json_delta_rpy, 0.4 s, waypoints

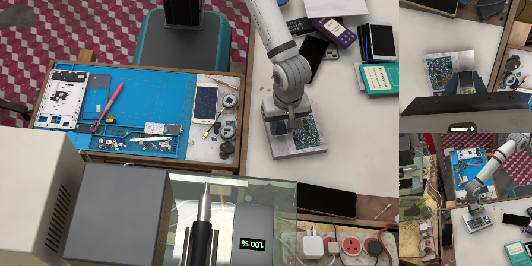R 712 407 69, 10 3 -99, 25 -97 0, 34. Camera 1295 282 1115, -46 -8 -88, -11 99 -3

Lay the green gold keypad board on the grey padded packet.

{"arm": {"position": {"x": 0.1, "y": 1.1, "z": -3.9}, "rotation": {"roll": -0.1, "pitch": 0.0, "yaw": 0.4}, "grip": 0.28}}
